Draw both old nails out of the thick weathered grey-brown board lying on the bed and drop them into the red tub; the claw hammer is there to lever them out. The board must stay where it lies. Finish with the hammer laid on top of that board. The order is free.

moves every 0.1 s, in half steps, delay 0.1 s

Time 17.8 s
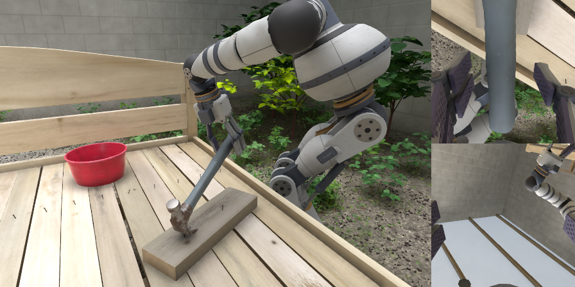C519 R501515548459507409589524462120e575471622 L507564434528594518416516551066e537493377

L515488527522488521500e590542494
L509494516514492514500
L504498506
hold
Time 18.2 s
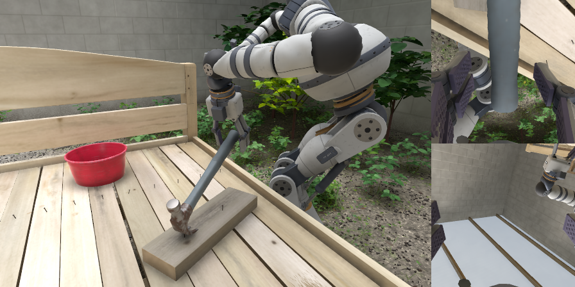C519 R501515548459507409589524462120e575471622 L509562437517594530412501547066e550499376

hold
L501502503500500500460
L500502506502498501460
L500500504502498501460
hold
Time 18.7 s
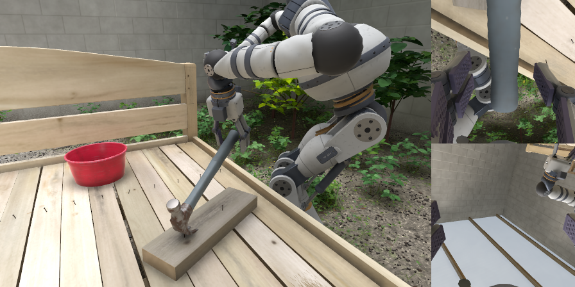C519 R501515548459507409589524462120e575471622 L509562438516594531411500546066e550499376

L500500500
L500500500500500500460
L500500500500500500461
hold
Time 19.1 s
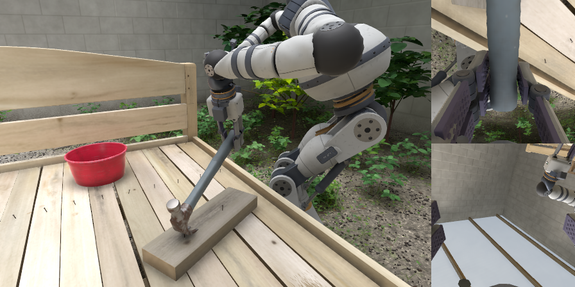C519 R501515548459507409589524462120e575471622 L509562438516594531411500546026e550499376

hold
hold
hold
hold
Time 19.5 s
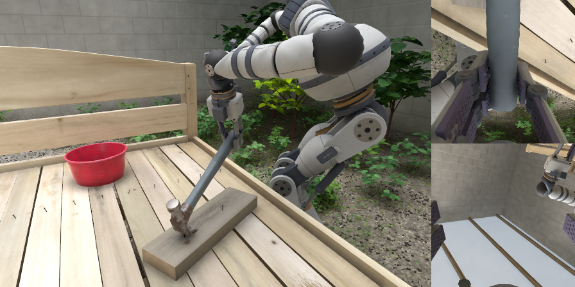C519 R501515548459507409589524462120e575471622 L509562438516594531411500546024e550499376

L499506502
L501510503
L501512503
L502514501
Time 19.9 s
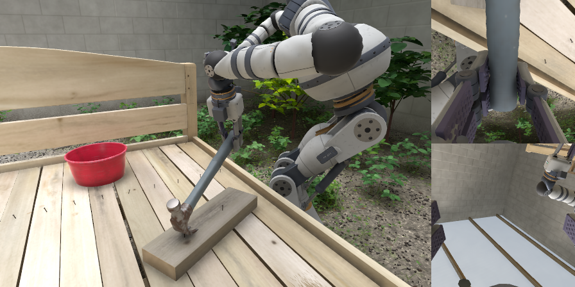C519 R501515548459507409589524462120e575471622 L509563439516594531411500546024e550499376

L502516501
L502516501
hold
L501514498
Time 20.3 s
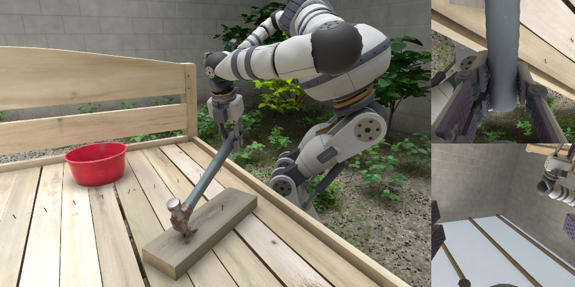C519 R502515548459507409589524462120e575471622 L509563439516594531411500546024e550499376

hold
hold
L502516501496500500500
L503518503495498502500
L503520503495498502500
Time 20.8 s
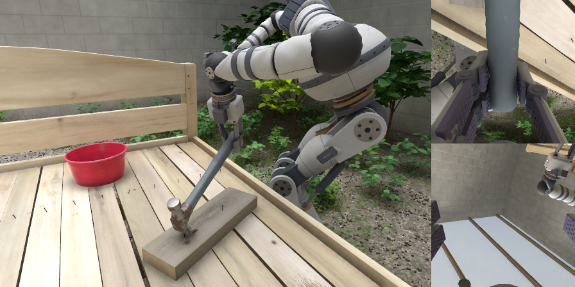C519 R502515548459507409589524462120e575471622 L509564439516594530411500546024e549499376

L505522504495500502500
hold
hold
hold
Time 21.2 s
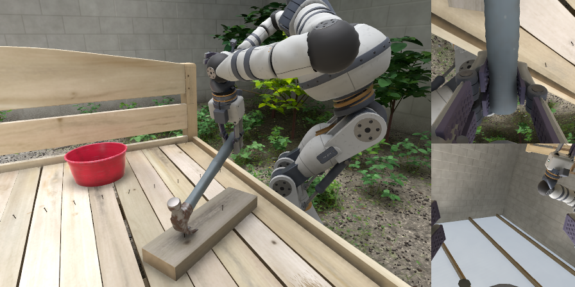C519 R502515548459507409589524462120e575471622 L509565440514595528411500546024e548498376

L502506501500500500519
L500500500
L500500500
L501496498
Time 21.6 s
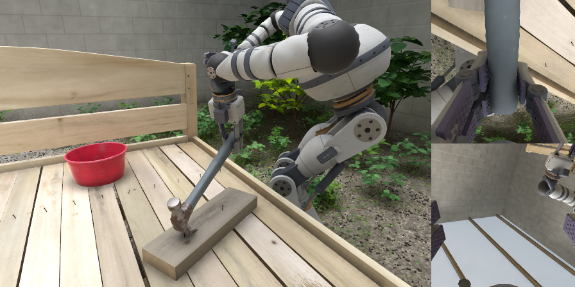C519 R501515548459507409589524462120e575471622 L509565440514595528411500546037e548499376

L497476490
L493454485
L492448482498500499500
L492454482e504486495
